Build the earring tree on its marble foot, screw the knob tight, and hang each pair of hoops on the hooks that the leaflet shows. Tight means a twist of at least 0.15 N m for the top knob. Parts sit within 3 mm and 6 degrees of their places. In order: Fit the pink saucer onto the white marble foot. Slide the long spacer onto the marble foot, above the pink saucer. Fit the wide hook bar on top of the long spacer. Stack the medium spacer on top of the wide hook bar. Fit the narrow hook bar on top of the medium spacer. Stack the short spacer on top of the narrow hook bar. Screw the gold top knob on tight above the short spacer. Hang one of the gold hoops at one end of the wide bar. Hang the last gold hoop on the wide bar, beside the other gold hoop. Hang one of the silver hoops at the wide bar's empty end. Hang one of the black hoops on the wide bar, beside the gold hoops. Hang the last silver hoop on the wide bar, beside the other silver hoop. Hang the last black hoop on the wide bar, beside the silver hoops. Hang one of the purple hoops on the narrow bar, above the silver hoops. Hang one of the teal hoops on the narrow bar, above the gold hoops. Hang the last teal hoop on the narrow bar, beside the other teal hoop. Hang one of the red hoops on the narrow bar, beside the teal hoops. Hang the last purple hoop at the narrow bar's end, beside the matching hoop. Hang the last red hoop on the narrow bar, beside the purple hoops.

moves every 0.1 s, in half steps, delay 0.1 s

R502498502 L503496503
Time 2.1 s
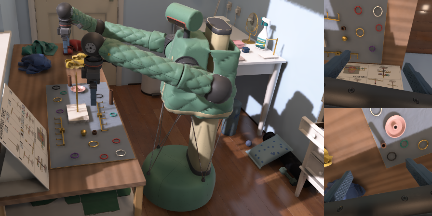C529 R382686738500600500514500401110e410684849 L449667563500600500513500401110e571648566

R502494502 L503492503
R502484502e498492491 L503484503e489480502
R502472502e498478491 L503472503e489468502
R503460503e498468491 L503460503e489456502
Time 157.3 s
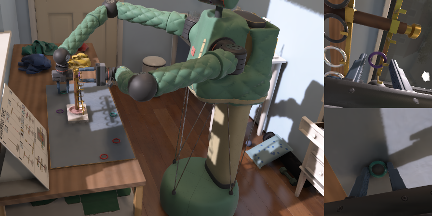C529 R381739708500600500596501529037e438639814 L414693670404500473500400500048e499653569

R555430492489502528500 L566512462508500475500e544498453
R573436488486502534500 L558520435510500467500e565492433
R579442487484502533500 L548524417510498463500e577490423
R579448485484504533500 L539526409510498463500e587488426
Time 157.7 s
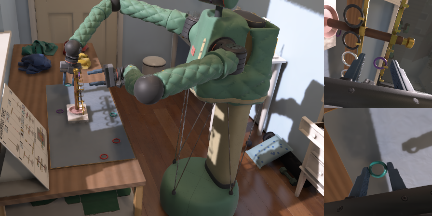C529 R391725706481598493594520527037e443631823 L426696663405516474484401496052e507651560

R578448483487504532500 L537526412510500465500e590488430
R578450475487502532500 L538530414510500465500e591486435
R576448462486502534500 L541532413510498463500e592486439
R573450449488504536500 L541534413510498463500e590488447
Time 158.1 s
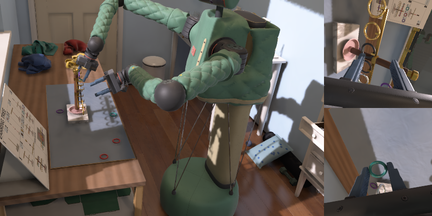C529 R408715703458589483587545522037e447626831 L434702644413542475459409489052e527648544

R566456437490504535500 L540538415510500463500e589488453
R559460423490502537500 L539540412510500463500e585488460
R548464415490502537500 L538538414510500463500e582490463
R541470409490504537500 L540540417510498463500e575494470
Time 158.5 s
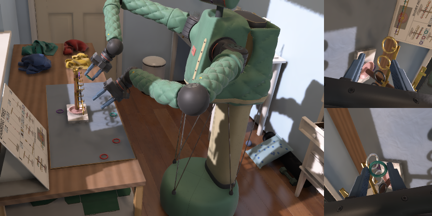C529 R421705690436573477572568515037e443624821 L443711625427565479437424483052e547645533

R536472406492504535500 L537538418510498465500e565496478
R533472401491502537500 L536536416510500463500e565494478
R529474402491502537500 L534534415510500463500e555496482
R526476403493502537500 L528528414510498465500e539496491
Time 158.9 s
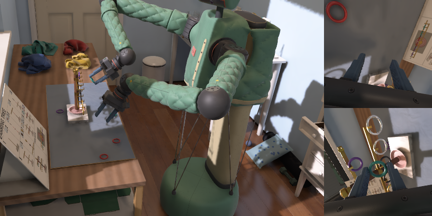C529 R429699669419552475552585508037e435625793 L450720607448584485420445477052e564643527

R526476403493502537500 L524526411510498465500e532498493
R527474401493502537500 L523522409510500463500e526500494
R525472401495500538500 L519516410510500463500e509500498
R517474401495500538500 L517514409510500463500e496500501
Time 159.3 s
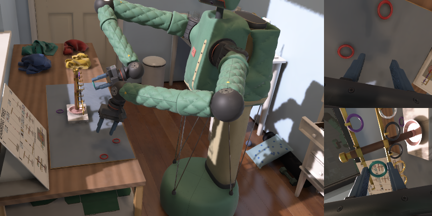C529 R434695647407527474527596503037e434626763 L456726587471595492409470473052e574642525

R505478409494500536500 L514510411508500465500
R482482434496500526500 L509504426506498473500
R467488464498498516500 L506500448505498479500
R474492490 L503496476503500488500
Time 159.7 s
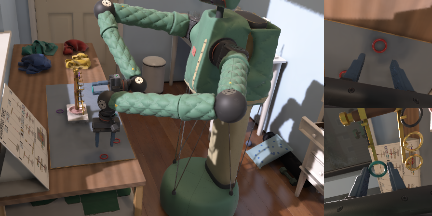C529 R436691629404505474505600501037e438625740 L458729570493600498404492472052e575642524

L501494494
R501496504500500500500
hold
R502498500
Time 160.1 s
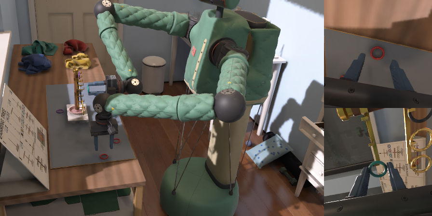C529 R431690626404500473500600500037e438625739 L459729565500600500404500471052e575642524

hold
R501498504 L499498506
R501498506 L498496508
R503498507 L501496506
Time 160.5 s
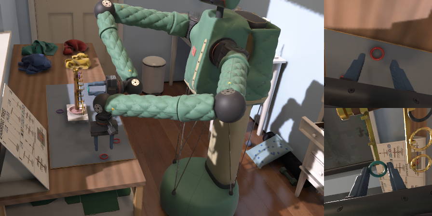C529 R431690626404500473500600500037e438625739 L458730565500600500404500471052e575642524

hold
R502498502
hold
R498498502
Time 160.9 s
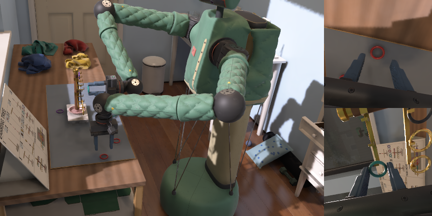C529 R431690626404500473500600500037e438625739 L458730565500600500404500471052e574642524

R486496499e501502494
R474496496e501502494
R471498493
R475502494
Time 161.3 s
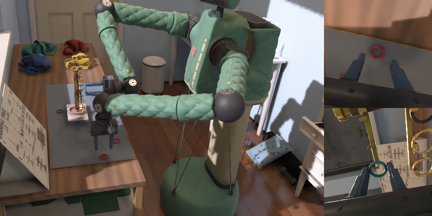C529 R428690626404500473500600500037e438625739 L458730565500600500404500471052e574642524

R486510499
R496512501500500500511
R500508502
R502500502
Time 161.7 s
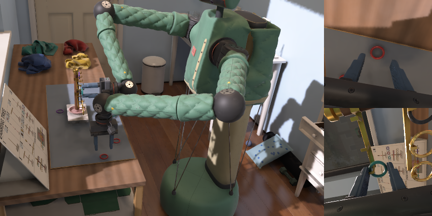C529 R424693625404500474500600500037e437627740 L458730565500600500404500471052e574642524

hold
R509496504
R528496511e503506488
R545498517501500496504e503506488
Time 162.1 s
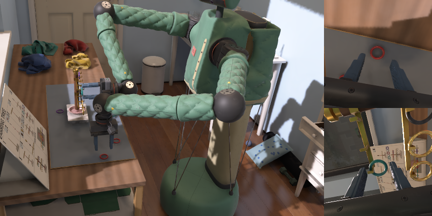C529 R426693625404500473500600500048e437627739 L458730565500600500404500471052e574642524

R545504519504500484500e497510505
R537514519506500473500e491516521
R530522521510500467500e489520528
R525524524510500465500e488524532
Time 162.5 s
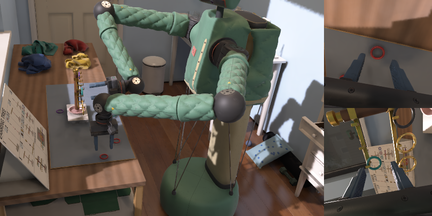C529 R434696628405514474514599504052e437627741 L458729565500600500404500471052e574642524

R523530526510500463500e488526536
R521532525510500465500e488524536
R520532527510500465500e490524535
R518530527508500465500e492522535
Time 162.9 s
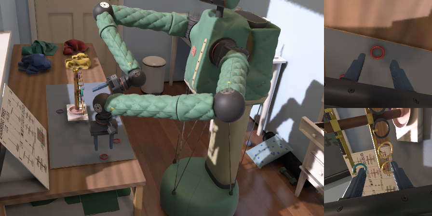C529 R439703633412541476539591511052e434631749 L458730565500600500404500471052e574642524

R520530527509498463500
R520530527510498463500
R520530527510500463500
R523530526510500465500
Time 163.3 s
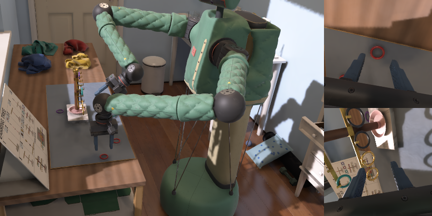C529 R443710639426564479561577518052e433635758 L458729565500600500404500471052e574643524

R522530528510500465500
R522530528510500463500e496526528
R522528528510500463500e496524528
R522526528510498465500
